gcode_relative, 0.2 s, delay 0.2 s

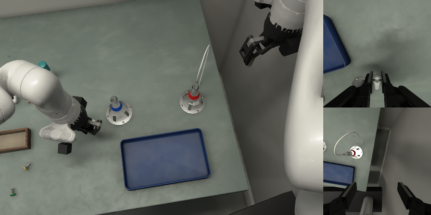R 470 -414 283, 0 0 -100, 0 -100 0, 85. L 520 61 74, -3 -11 -99, 50 86 -11, 18. Camera 196 -62 886, 36 -12 -93, -34 -94 -1

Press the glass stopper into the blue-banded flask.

T2 G91 G1 X4.5 Y-5.7 Z16.8 A-1.1 B6.0 C5.3 S0.9
